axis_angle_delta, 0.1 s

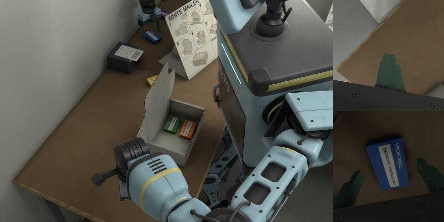R 233 -714 32, -4 11 -99, -88 -47 -1, 91. L 449 202 148, 17 0 -99, 0 -100 0, 0. Base. Camera 415 632 1015, -13 -63 -76, -98 18 1

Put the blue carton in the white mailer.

right position: -0.1 0.0 -1.8; rotation: -0.80 -0.59 0.12 0.3
left position: 0.0 0.0 0.0; gripper: 0.0
base: 0.0 0.0 0.0
